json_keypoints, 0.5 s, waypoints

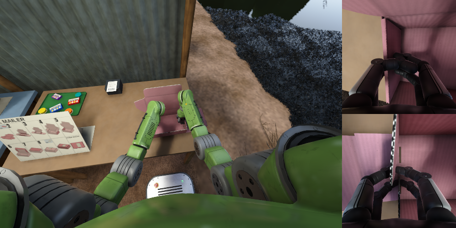R 509 -158 18, -11 -1 -99, -4 100 0, 0, tips 18 -15 147, 18 -1 140, -18 7 145, -18 -7 145. L 503 75 52, 17 22 -96, 2 -97 -22, 0, tips 18 -5 138, 18 19 98, -18 -25 151, -18 -3 137. Base. Camera 100 -10 817, 52 -7 -85, -14 -99 0
{"right": {"points": [521.7, -156.9, 137.6, 509.3, -168.0, 18.3, 508.4, -148.0, 18.3], "thumb": [18.3, -15.4, 147.2], "index": [18.4, -1.2, 139.6], "middle": [-18.4, 7.1, 144.7], "ring": [-18.4, -6.8, 144.8]}, "left": {"points": [482.6, 48.0, 166.8, 502.8, 64.9, 49.3, 502.4, 84.4, 53.8], "thumb": [18.1, -5.2, 137.9], "index": [18.4, 18.6, 98.3], "middle": [-18.4, -25.4, 150.7], "ring": [-18.4, -3.2, 137.4]}, "base": [0.0, 0.0, 0.000]}

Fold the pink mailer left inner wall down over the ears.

{"right": {"points": [522.0, -157.9, 136.1, 509.5, -168.7, 16.8, 508.6, -148.7, 16.8], "thumb": [18.4, -10.3, 145.6], "index": [18.4, -11.5, 133.8], "middle": [-18.4, -5.2, 139.3], "ring": [-18.4, 5.4, 139.3]}, "left": {"points": [482.3, 28.2, 154.3, 502.2, 64.4, 41.2, 501.8, 82.9, 48.8], "thumb": [18.0, -10.8, 134.7], "index": [18.4, 22.1, 97.2], "middle": [-18.4, -11.6, 147.0], "ring": [-18.4, -8.0, 135.8]}, "base": [0.0, -0.1, 0.000]}
